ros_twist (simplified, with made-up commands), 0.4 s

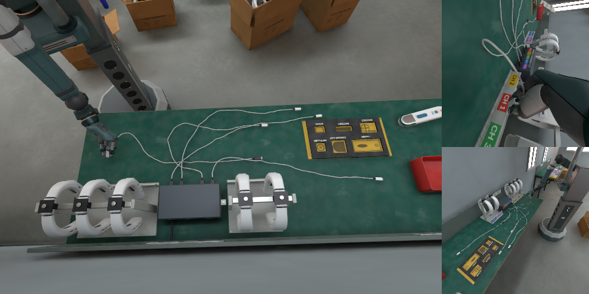R 18 631 98, 47 55 -69, -76 65 0, 1, tips 8 34 124, 17 55 127, 7 45 62. Base. Camera -318 1101 989, -11 -31 -94, -91 42 -3

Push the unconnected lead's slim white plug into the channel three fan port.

twist: {linear: {x: 0.001, y: 0.000, z: 0.000}, angular: {x: 0.00, y: 0.00, z: 0.00}}
gripper: {position: 0.000}
thumb: {thumb_x: 0.000, thumb_y: 0.000, thumb_z: 0.000}
index: {index_x: 0.000, index_y: 0.000, index_z: 0.000}
middle: {middle_x: 0.000, middle_y: 0.000, middle_z: 0.000}
cmd_vel: {linear: {x: -0.321, y: 0.032}, angular: {z: -0.512}}
